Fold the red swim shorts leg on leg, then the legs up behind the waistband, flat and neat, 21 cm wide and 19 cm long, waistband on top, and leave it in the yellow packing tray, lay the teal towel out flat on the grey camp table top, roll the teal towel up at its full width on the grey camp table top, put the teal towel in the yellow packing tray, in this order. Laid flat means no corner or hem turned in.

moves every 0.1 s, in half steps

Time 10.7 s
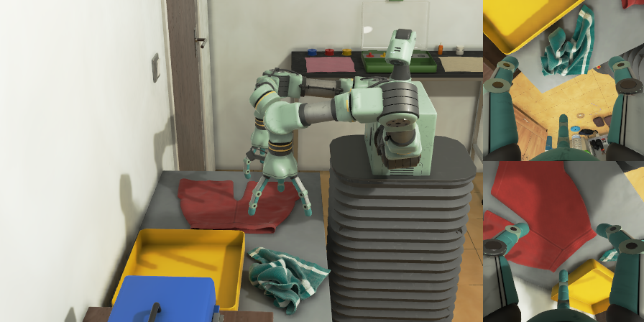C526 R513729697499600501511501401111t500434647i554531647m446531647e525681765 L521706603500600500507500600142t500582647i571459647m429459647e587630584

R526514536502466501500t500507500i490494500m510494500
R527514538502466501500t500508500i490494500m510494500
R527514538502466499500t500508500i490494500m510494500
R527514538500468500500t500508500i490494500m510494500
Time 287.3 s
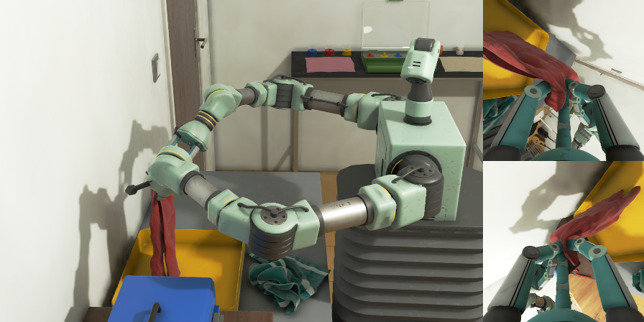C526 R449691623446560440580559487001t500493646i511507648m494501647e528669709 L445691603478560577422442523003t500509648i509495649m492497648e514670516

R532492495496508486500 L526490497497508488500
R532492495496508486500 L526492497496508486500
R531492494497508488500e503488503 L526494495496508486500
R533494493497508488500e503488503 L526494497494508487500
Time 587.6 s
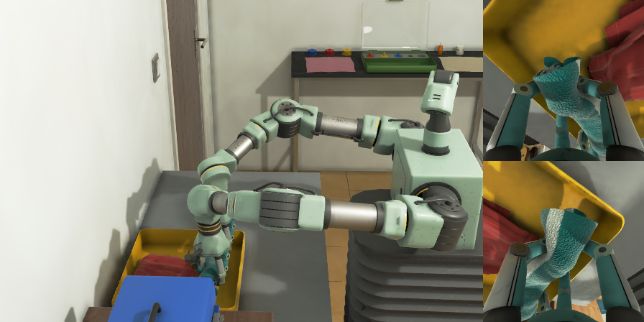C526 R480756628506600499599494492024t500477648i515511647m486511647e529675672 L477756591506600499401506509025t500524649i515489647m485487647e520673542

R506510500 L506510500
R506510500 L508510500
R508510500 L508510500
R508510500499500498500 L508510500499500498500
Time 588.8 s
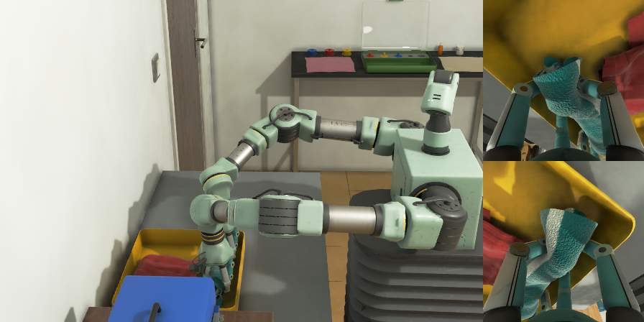C526 R483762628509600499599491492024t500477648i515511647m485511647e529679672 L480762591509600499401509508025t500524649i515489647m485487647e519678542

R508510500499500498500 L506508500499500498500
R506508500 L506506498
hold
hold
hold
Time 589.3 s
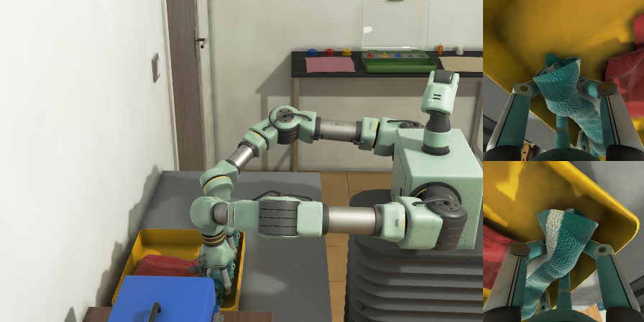C526 R484764628510600499599490492024t500477648i515511647m486511647e528680672 L481764591510599499401510508025t500524649i515489647m485487647e519679542

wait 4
Rt500496498i509502499m490502499 Lt500503498i509498500m491500499
Rt500486498i518508499m480507499 Lt500513497i518493499m482495498
Rt500475497i529513498m470513498 Lt500523496i528488498m472490497
Rt500467497i535518496m465518496 L502498501t500531496i535483496m465484496
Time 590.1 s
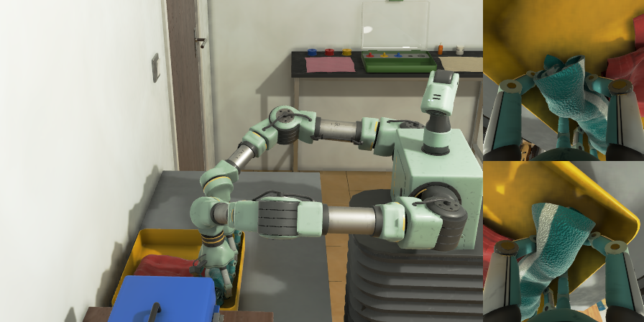C526 R484764628510600499599490492054t500464646i530517646m470517646e528680672 L481764591510599499401510508053t500536646i530483646m470484646e519679542

Rt500478499i519511499m481511499 Lt500521499i518490500m480489499
Rt500492501i507505501m494505501 Lt500507501i506496501m494495501
Rt500502502i498500502m503500502 Lt500498502i497500502m503500502
Lt500496502i496501501m504501502
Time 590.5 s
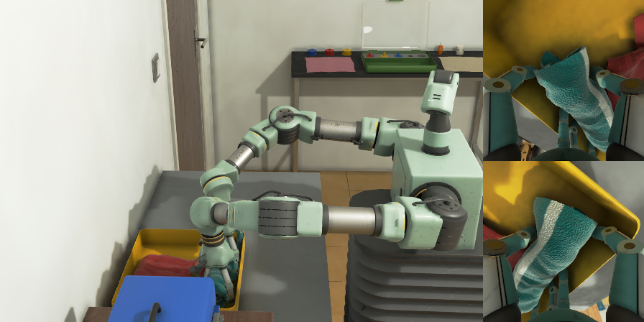C526 R484764628510600499599490492093t500445646i548527646m453527646e528680672 L481764591510599499401510508091t500553646i547474646m453474646e519679542

Rm502499501 Lt500498501m503501501
Rt500501500i499499500
Lt500497500i496502500m504502500
Lt500494499i492505499m508505499
Lt500493499i492505499m508505499
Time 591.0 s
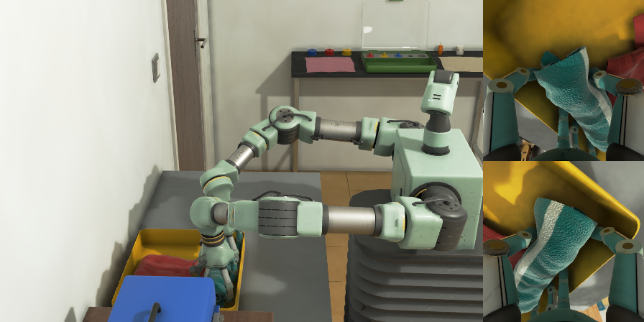C526 R484764628510600499599490492091t500447646i547527646m454527647e528680672 L481764591510599499401510508078t500548646i540477646m459477646e519679542

hold
Lt500496500i496502500m504502500
Lt500497500
hold
Lt500498500
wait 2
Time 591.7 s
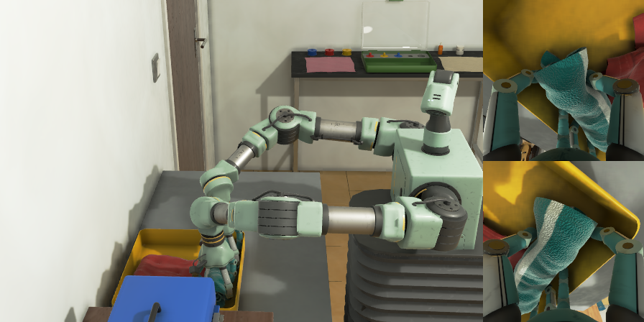C526 R484764628510600499599490492091t500447646i547527646m454527647e528680672 L481764591510599499401510508066t500542646i535479646m465480646e519679542

L502496499
R502496499 Li500500501
R502494499 L502494499
R500492500 L502492499
R501490502 L500490500
R502488501 L500488500
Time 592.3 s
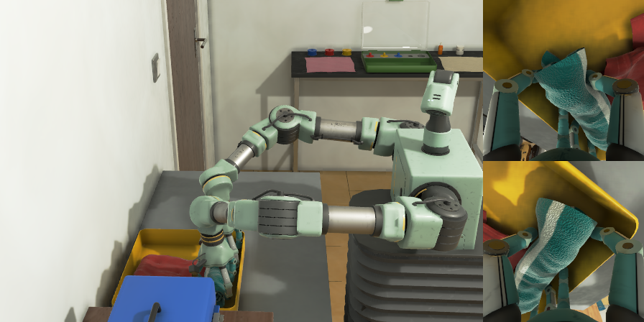C526 R483763628510600499599490492091t500447646i547527646m454527647e528680672 L480763591510599499401510508066t500542646i536479647m465480646e519678542

R502486501 L501486502
R502486501 L502484501
R502484499 L502482501
R502482499 L502482499
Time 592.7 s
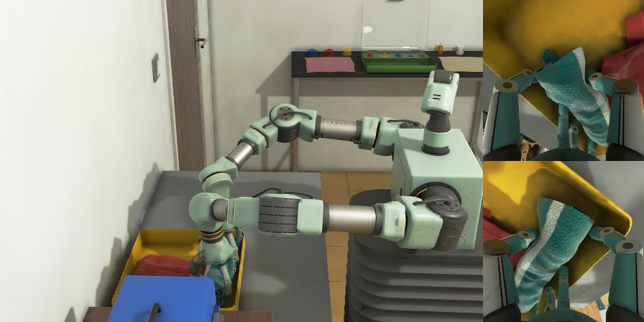C526 R483761628510600499599490492091t500447646i547527646m454527647e529678672 L480761591510599499401510508066t500542646i535479647m465480646e519677542

R502480499 L502480499
R502478501 L502480499
R502478501 L502478499
R502476501 L502476499
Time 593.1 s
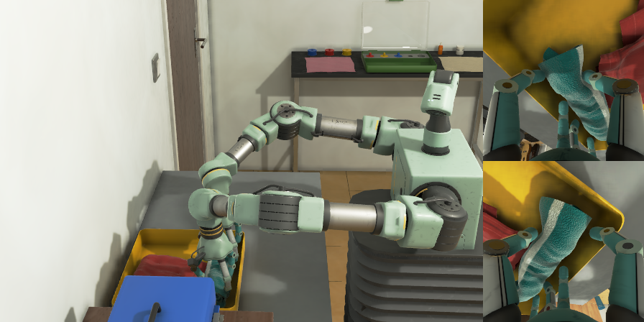C526 R483758628510600499599490492091t500447646i547527646m454527647e529676672 L480758591510599499401510508066t500542646i535479647m465480646e519675542

R504474501 L502474499
R504472501 L504472501
R502468499 L504468501t500508501i507496500m492495501
R502464499 L504464501t500510501i509495500m491494501
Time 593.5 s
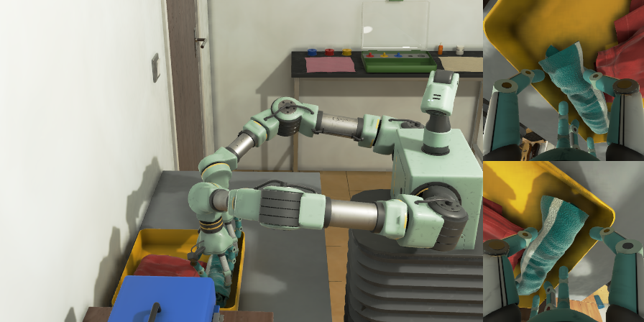C526 R483753628510600499599490492091t500447646i547527646m454527647e529674672 L480753591510599499401510508073t500545647i538478647m461478647e520672542

R502462499 L502462499
R504460501 L502460499t500504500
R502458501 L502458499
R502458501 L502456499
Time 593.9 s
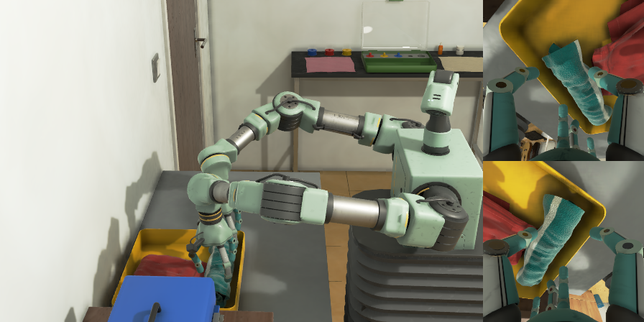C526 R483746628510600499599490492091t500447646i547527646m454527647e530669672 L480746591510599499401510508086t500552647i544475647m456474647e521668542

R502460501 L504458501
R504462501 L504462501
R504468499 L504468501
R504474499 L502474499
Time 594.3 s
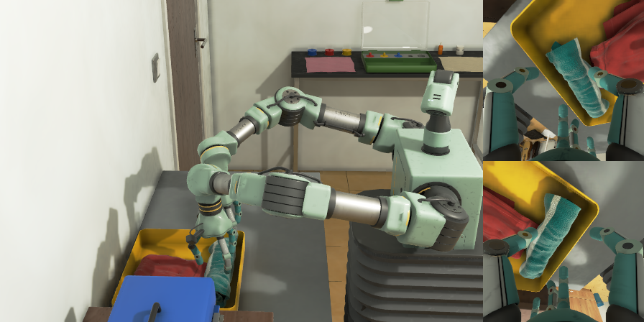C526 R483741628510600499599490492091t500447646i547527646m454527647e531666672 L480741591510599499401510508086t500552647i544475647m456474647e522664542

R502480499 L502482499
hold
hold
hold
R509490502t500495500i503502500m496502500 L508490500t500504500i504498500m496498500
